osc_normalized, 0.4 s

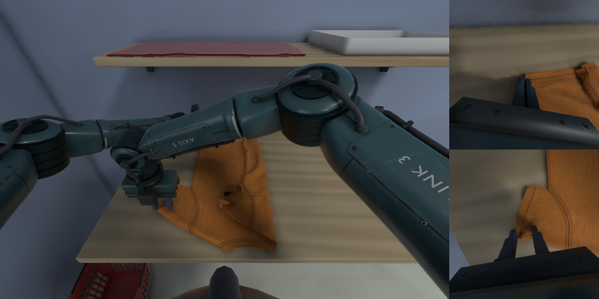R 393 166 802, 11 0 -99, 0 -100 0, 29. L 697 66 798, 64 -30 -71, -42 -91 1, 2. Base. Head 0 38. Camera 115 0 1206, 79 0 -62, 0 -100 0

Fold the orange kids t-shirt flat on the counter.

[-0.002, 0.000, -0.005, 0.000, 0.000, 0.000, 0.46, 0.001, -0.008, 0.000, 0.000, 0.000, 0.000, 0.95, 0.000, 0.000, 0.000, 0.000, 0.000]
